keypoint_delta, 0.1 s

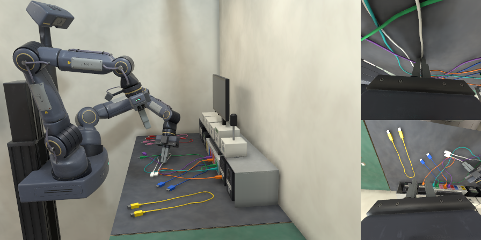R -131 246 1056, 30 95 8, -28 0 96, 20. L -98 504 1375, -19 87 -46, 93 1 -37, 2. Base. Camera 521, -1 22 98, 100 4 0

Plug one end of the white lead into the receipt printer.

R500500500 L508478520495499501503499498 B500500500
